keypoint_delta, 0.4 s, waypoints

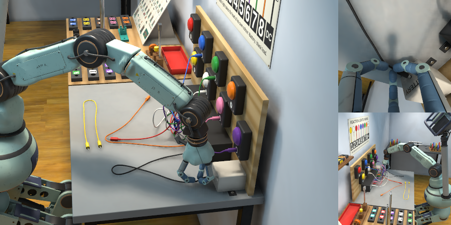R 133 965 1195, 12 99 2, 97 -13 20, 10, tips 0 -23 133, 8 0 135, -8 1 135. Base. Camera 988, 2 52 86, 100 -4 0

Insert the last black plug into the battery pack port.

R509506497510498502491501498t500500500i489498493m512498493 B500500500
